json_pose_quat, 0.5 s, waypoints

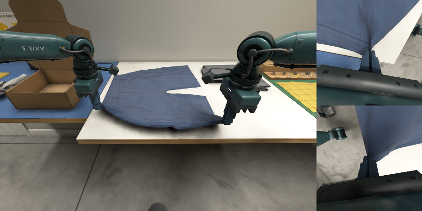R 434 -209 885, 0 0 -100, 100 2 0, 2. L 537 226 859, 0 0 -100, -100 0 0, 3. Base. Head 0 38. Camera 116 0 1187, 79 0 -61, 0 -100 0
{"right": {"position": [0.434, -0.209, 0.885], "rotation": [0.001, -0.702, -0.713, 0.001], "gripper": 0.002}, "left": {"position": [0.537, 0.226, 0.859], "rotation": [0.002, -0.707, 0.707, 0.001], "gripper": 0.003}, "base": [0.000, 0.000, 0.000], "head": [0.000, 0.661]}

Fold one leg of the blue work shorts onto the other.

{"right": {"position": [0.386, -0.210, 0.902], "rotation": [0.002, -0.701, -0.713, 0.003], "gripper": 0.003}, "left": {"position": [0.485, 0.226, 0.865], "rotation": [0.001, -0.707, 0.707, 0.002], "gripper": 0.001}, "head": [0.000, 0.664]}
